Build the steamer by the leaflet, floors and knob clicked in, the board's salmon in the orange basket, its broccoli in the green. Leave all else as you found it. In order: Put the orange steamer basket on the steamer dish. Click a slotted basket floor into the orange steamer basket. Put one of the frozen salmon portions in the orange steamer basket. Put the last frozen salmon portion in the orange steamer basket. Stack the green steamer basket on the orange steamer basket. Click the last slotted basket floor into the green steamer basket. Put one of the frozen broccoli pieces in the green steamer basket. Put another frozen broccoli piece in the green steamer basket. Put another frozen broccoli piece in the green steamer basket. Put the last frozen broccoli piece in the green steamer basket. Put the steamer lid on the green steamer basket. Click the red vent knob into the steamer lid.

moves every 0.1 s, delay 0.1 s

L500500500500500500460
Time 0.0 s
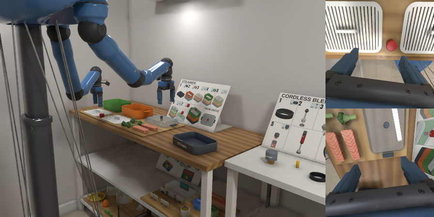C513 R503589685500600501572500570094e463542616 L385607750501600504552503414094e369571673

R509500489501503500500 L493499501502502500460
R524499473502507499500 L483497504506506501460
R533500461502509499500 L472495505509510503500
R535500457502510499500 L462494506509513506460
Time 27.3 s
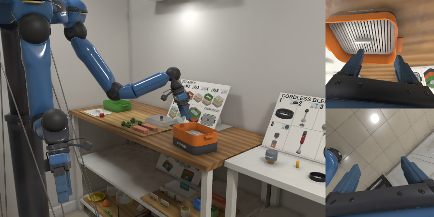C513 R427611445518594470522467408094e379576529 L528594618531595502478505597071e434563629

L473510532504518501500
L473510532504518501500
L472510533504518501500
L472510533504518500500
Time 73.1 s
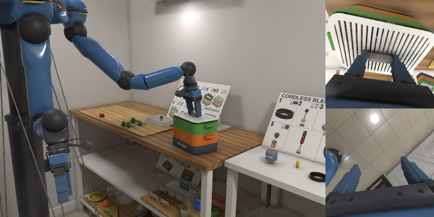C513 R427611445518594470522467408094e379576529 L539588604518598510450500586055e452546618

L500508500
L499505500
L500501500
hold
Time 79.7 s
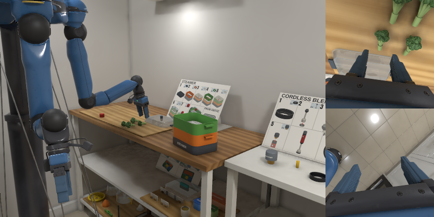C513 R427611445518594470522467408094e379576529 L469614695517597516433499575044e395576642

L499522500
L499520500500500499500
L500512500
hold
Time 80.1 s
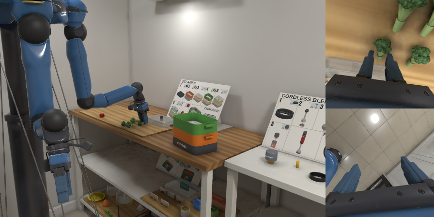C513 R427611445518594470522467408094e379576529 L469624695517597516432500573029e393576641

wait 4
L500500500500500500471
hold
hold
hold
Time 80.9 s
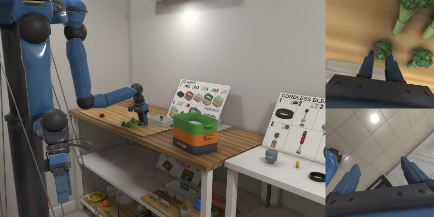C513 R427611445518594470522467408094e379576529 L469625695518597517432500573029e393576640

hold
hold
hold
hold
L506496495
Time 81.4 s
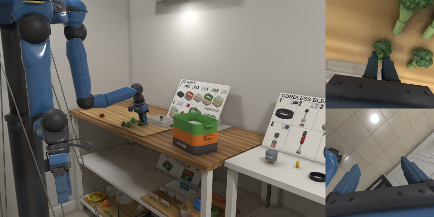C513 R427611445518594470522467408094e379576529 L469625695518597517432500573015e393576640

L516489484500501500500
L525483475500502500500
L530480469500503500500
L533478467499503500500
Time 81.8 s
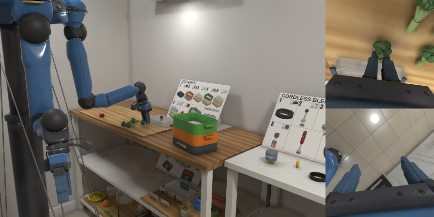C513 R427611445518594470521467408094e379576529 L476621689518597517433499574015e396576641

L534478466499503500500
L534478466499503500500
L533478466500503500500
L533478467500503500500
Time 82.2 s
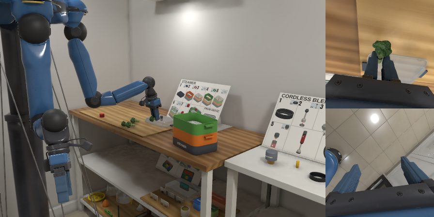C513 R427611445518594470522467408094e379576529 L490611674518597516437500577015e406574642

L533478467499503500500
L534478466499503500500
L534478466500503500500
L534478466
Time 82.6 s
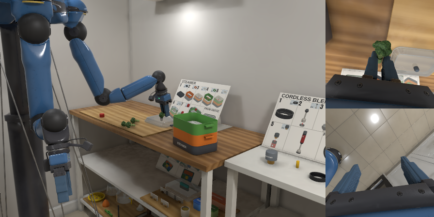C513 R427611445518594470522467408094e379576529 L505601659519597515440499580015e419570640

L533478466499502499500
L533478467499503500500
L533477467500503500500
L534477466500503499500
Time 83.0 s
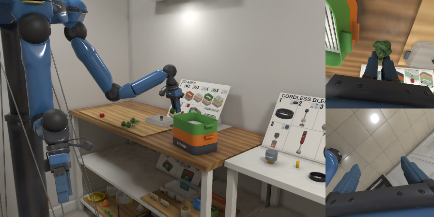C513 R427611445518594470522467408094e379576529 L520592644519597514443500582015e434563636

L534478466500503499500
L534481465500503500500
L534485465500503500500
L529496471499503499500
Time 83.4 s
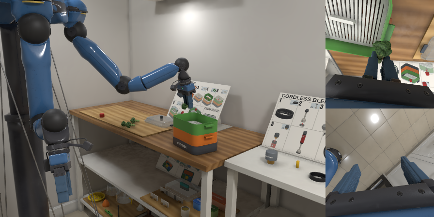C513 R427611445518594470522467408094e379576529 L536583629520597514447499584015e449551629

L519511481499502499500
L509516491
L503509497
hold
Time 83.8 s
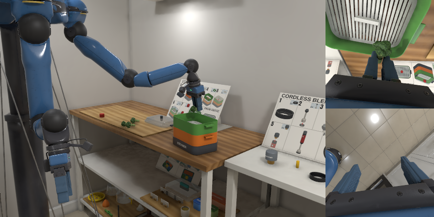C513 R427611444518594471522467408094e379577529 L545585619520597513449499586015e456543625

hold
hold
hold
L499516500
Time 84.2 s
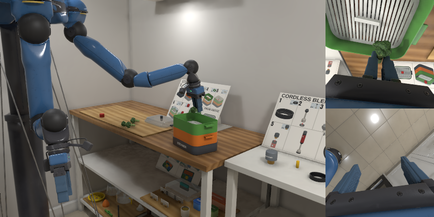C513 R427611445518594470522467408094e379576529 L545586619521597512449500586015e456544625

L499532500
L499535501
L499529500500501500500
L499517500
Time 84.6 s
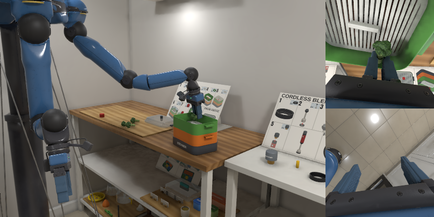C513 R427611445518594470522467408094e379576529 L545596619520597512449500586015e454545625

hold
hold
hold
hold
L500500500500500500510
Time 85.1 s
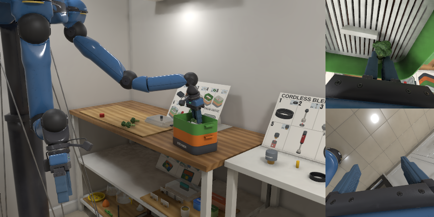C513 R427611445518594470522467408094e379576529 L545601619520597512450500586015e454546625

L500500500500500500509
hold
hold
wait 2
L500490500
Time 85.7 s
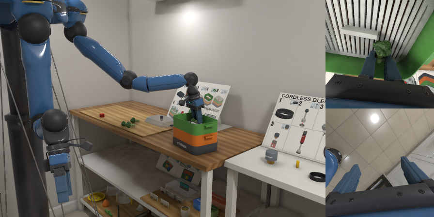C513 R427611445518594470522467408094e379576529 L545601619520597512450500586024e454546625

L500473500
L499458501500500499500
L498450502500500498500
L491459510500500495500
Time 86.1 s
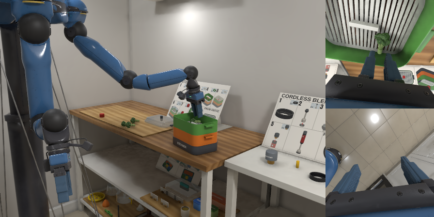C513 R427611445518594470522467408094e379576529 L545590619521597512450500586024e454545625

L478479524500499492500
L468498535500498492500
L465508539501498494500
L463514539501498497500
